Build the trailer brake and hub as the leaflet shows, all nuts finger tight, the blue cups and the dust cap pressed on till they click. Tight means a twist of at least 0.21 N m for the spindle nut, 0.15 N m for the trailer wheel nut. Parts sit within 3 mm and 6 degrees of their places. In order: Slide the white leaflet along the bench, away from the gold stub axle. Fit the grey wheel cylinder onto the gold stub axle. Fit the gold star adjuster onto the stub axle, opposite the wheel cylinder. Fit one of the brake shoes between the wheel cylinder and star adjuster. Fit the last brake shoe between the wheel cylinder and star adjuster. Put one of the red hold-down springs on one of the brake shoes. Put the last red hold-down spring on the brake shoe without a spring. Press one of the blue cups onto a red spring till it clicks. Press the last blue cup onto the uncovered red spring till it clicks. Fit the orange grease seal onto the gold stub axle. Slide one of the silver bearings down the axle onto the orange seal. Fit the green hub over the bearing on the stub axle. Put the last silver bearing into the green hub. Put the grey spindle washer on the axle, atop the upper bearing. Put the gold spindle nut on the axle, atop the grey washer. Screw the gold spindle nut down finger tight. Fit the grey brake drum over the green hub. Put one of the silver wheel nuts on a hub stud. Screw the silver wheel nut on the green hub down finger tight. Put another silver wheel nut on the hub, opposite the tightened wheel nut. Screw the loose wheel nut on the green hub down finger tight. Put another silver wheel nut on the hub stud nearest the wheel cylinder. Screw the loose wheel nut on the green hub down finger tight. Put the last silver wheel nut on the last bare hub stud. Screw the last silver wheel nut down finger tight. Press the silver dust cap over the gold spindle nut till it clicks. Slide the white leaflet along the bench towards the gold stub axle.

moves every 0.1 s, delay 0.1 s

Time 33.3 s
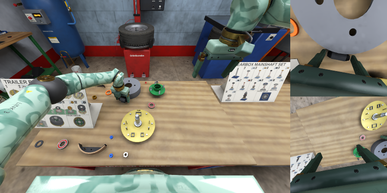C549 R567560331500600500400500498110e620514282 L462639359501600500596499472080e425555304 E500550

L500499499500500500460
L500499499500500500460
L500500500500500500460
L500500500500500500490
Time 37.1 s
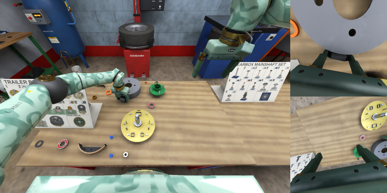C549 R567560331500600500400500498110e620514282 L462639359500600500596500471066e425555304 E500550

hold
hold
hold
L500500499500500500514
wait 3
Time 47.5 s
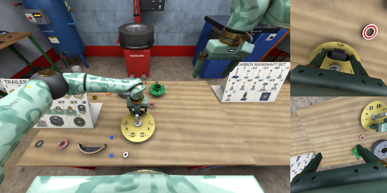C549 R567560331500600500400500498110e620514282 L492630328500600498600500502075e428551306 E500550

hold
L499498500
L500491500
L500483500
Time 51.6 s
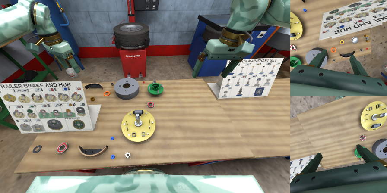C549 R567561331500600500400500498110e620514282 L409570355499600500410500543075e389526286 E500550

B495547442
B495549439
B495549439
B495547442
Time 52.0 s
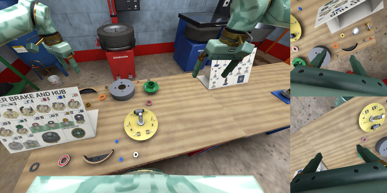C549 R567560331500600500400500498110e621514286 L409571355500600500410500543075e391526284 E500550

B496542448
B496535457
B497526468
B498516481
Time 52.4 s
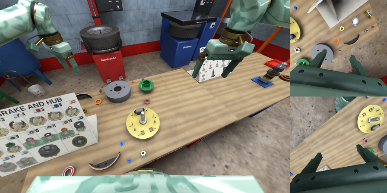C549 R567560331500600500400500498110e621514284 L410571355500600500410500543075e391525285 E500550

B498507491
B496507491
B492513482
B487521470
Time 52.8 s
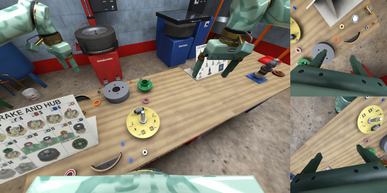C549 R567561331500600500400500498110e620514283 L409571355499600500410500543075e389525286 E500550

B483528460
B480534452
B478538446
B477541443
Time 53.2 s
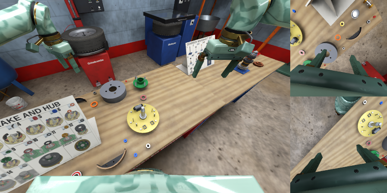C549 R567560331500600500400500498110e621514286 L409571355499600500410500543075e390525285 E500550

B477541442
B478539444
B479536449
B482531457
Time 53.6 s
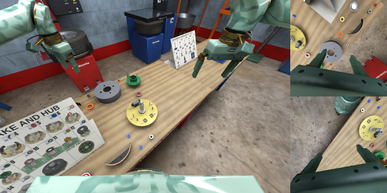C549 R567560331500600500400500498110e621514286 L409571355500600500410500543075e391526286 E500550

B486525466
B490517476
B494508488
hold
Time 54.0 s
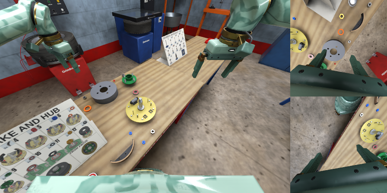C549 R567560331500600500400500498110e621514283 L410571355500600500410500543075e390526286 E500550

hold
hold
hold
hold
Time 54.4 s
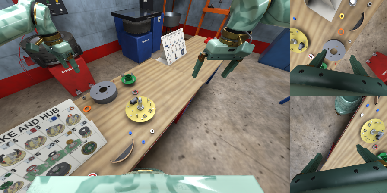C549 R567560331500600500400500498110e620514282 L409571355500600500410500543075e390525286 E500550

hold
hold
hold
hold
R506512490500501500500 L494505492500514499460
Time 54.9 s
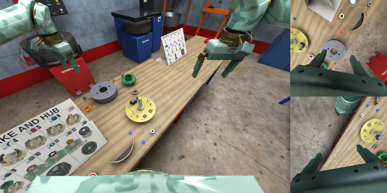C549 R567560331500600500400500498110e620514282 L409571355500600500410500543075e390526286 E500550

R512526480500503500500 L487511485499529499460
R516536473500504500500 L482515479499539498461
R518538470500504500500 L481515477499543498500
R519540469500504500500 L480517477499545497500
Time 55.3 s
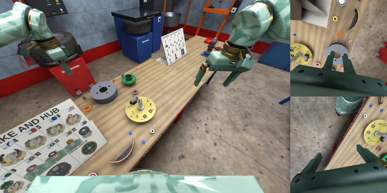C549 R570568326500600500400500501110e626519277 L406574351500600499425501566028e385527281 E500550

R519540470500504500500 L479517477500546497500
R519540470500504500500 L479517476500546497500
R518539470500504500500 L479517476500546498500
R516534474499503500500 L480517477500545497500
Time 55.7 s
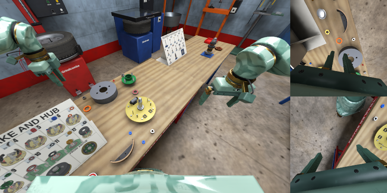C549 R580587312500600501400500508110e635529265 L396582340504600498490503600028e377530271 E500550

R512527480499502500500 L480517477501545497500
R507515488 L480517477501545496500
R502504495500501500500 L479518477501546496500
L479517477501546496500
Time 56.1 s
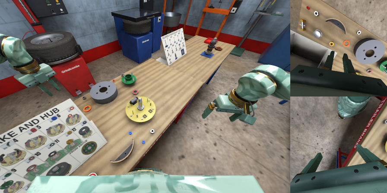C549 R585599304500600500401500511110e639534256 L389589332506600497547500588028e371532261 E500550

L480517477502546496500
L480517477503545496500
R500500500 L479517477503545496500
L479517476503545496500
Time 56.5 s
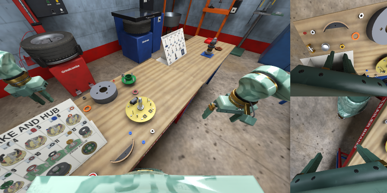C549 R585599304500600500401500511110e639534256 L380596322509600495592494540028e368535252 E500550

L480517476503545495500
L480517477503546495500
L480517477503546495500
L480517477504545495500
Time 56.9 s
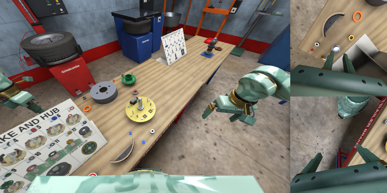C549 R585599304500600500401500511110e639534256 L371605311511599493593487466028e366537243 E500550

L480517477504545495500
L479517477505545495500
L479517477505545494500
L479517476505545494500
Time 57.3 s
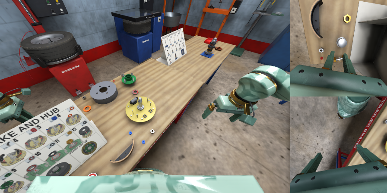C549 R585599304500600500401500511110e639534256 L363611302513599492558486420028e365538237 E500550

L480517477505545494500
L480516477505545494500
L481517478506544494500
L484519482505536495500
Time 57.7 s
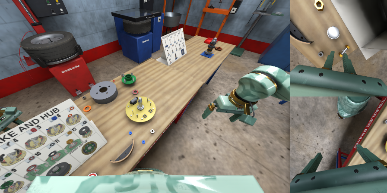C549 R585599304500600500401500511110e639534256 L354620291516598490488492401028e365539233 E500550

L489519487503525496500
L494512493502513498500
hold
hold
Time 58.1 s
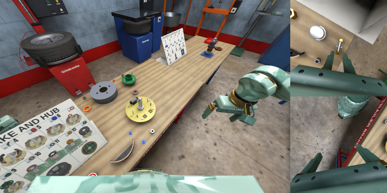C549 R585599304500600500401500511110e639534256 L349627286518598489452499413028e365539233 E500550

hold
L500511501
L499522501499500500500
L499526501
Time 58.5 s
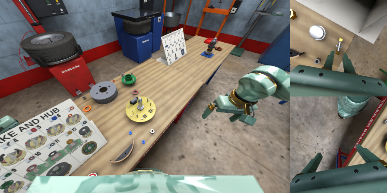C549 R585599304500600500401500511110e639534256 L349629286518598490451500413028e365540234 E500550

L500522500
L500512499
L500503500
hold
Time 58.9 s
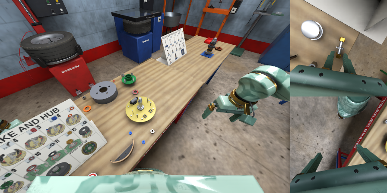C549 R585599304500600500401500511110e639534256 L348638286518598489451499413028e366542240 E500550

L500500500501500500472
hold
L500499499500500500500
hold
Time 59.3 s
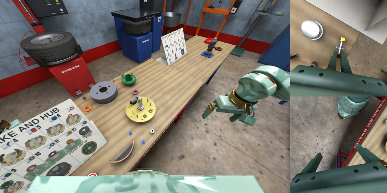C549 R585599304500600500401500511110e639534256 L348638286518598490451500413013e366542239 E500550

hold
hold
L504482501500499500500
L508464502500498500500
L514453503500497500500
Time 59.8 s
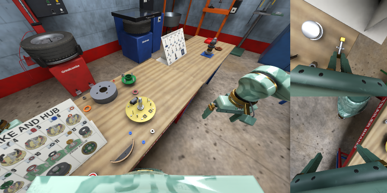C549 R585599304500600500401500511110e639534256 L349637286518598489451499413013e366541238 E500550

L519450504500495500500
L522449505500494500500
L523450506499494500500
L524450506499494500500
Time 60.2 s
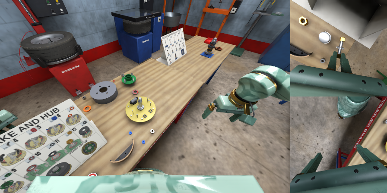C549 R585599304500600500401500511110e639534256 L355617288517598491455500411013e365537227 E500550

L524449506500494500500
L523449505500494500500e499500495
L524449506500495500500
L524449506500494500500
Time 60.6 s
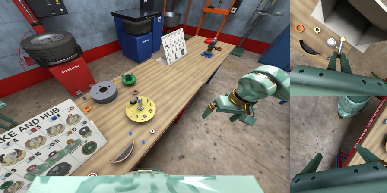C549 R585599304500600500401500511110e639534256 L366594290517598493464499407013e365536223 E500550

L525450506499494500500
L528454507499493500500
L534460508500492500500
L543474510500490500500
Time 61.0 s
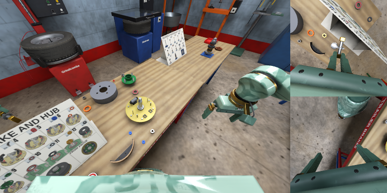C549 R585599304500600500401500511110e639534256 L376573293517598494472499404013e365534226 E500550

L551488512500488500500
L554497513501487500500
L555499513501486500500
L555499513501486500500
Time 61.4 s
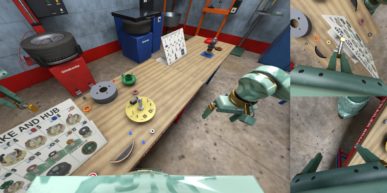C549 R585599304500600500401500511110e639534256 L396566298516599497489499401013e365534234 E500550

L555500513501487500500
L555502513501487499500e507497537
L554506512501486499500e510497537
L552513512501487499500e512501538
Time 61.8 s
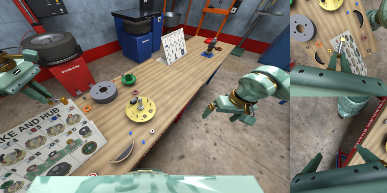C549 R585599304500600500401500511110e639534256 L419567304515599501509499400013e367533249 E500550

L550521511501488499500
L548526511501488499500
L547528510501488499500
L547529510501489498500
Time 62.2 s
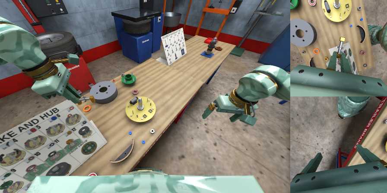C549 R585599304500600500401500511110e639534256 L437573308514599504525500403013e373535266 E500550

L548529510501489498500
L548528510501488499500
L547528510501488499500
L547529511501489499500
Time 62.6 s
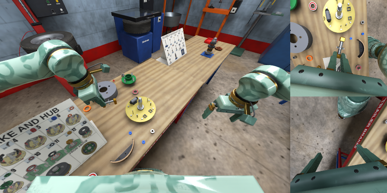C549 R585599304500600500401500511110e639534256 L459587313514599507543501410013e385542282 E500550

L547529510501489498500
L547529510501488498500
L547529510502488498500
L547529510502489499500
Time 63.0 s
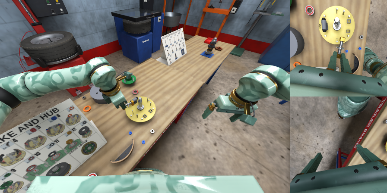C549 R585599304500600500401500511110e639534256 L478599318514598510558500418013e401551294 E500550

L546529510501489499500
L543533509501490498500
L537536508501491498500e535518505
L522537504501494499500e522515500
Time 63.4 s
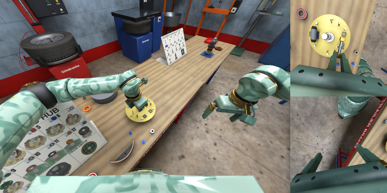C549 R585599304500600500401500511110e639534256 L495610322513598513569500427013e419560301 E500550

L508534501
L501522499
hold
hold
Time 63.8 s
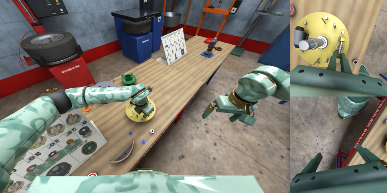C549 R585599304500600500401500511110e639534256 L503625324513598515574500433013e426566300 E500550

hold
L499502500501501499500
L498504501
L499507500501500499500
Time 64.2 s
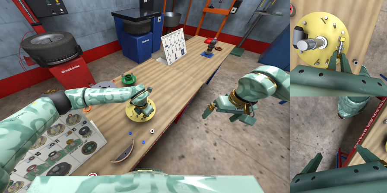C549 R585599304500600500401500511110e639534256 L503626324514598515573500432013e425567300 E500550

L500508500e500501500
L500506499
hold
hold
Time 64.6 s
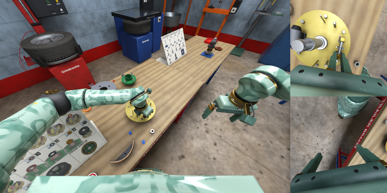C549 R585599304500600500401500511110e639534256 L503628325515598516573500432013e425567300 E500550

L500501500500500500510
L500501500500500500509
hold
hold
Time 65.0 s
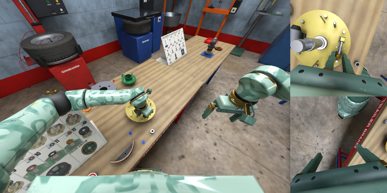C549 R585599304500600500401500511110e639534256 L503629325515598516573500432022e425567300 E500550

L500492499
L500479499
L500470500
L500469500
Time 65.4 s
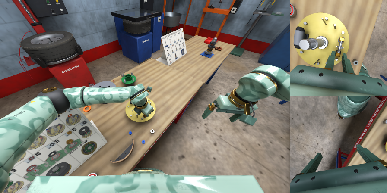C549 R585599304500600500401500511110e639534256 L503623324515598516573500432022e424565300 E500550

L500477500
hold
hold
hold
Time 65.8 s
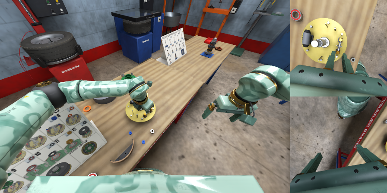C549 R585599304500600500401500511110e639534256 L503616325515598516573500432022e424560302 E500550

hold
L500491500
L500483500
L500481499
L499484499
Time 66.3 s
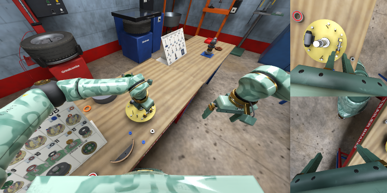C549 R585599304500600500401500511110e639534256 L503612325515598516573500432022e424558303 E500550

L499490500
hold
hold
hold
B499500504
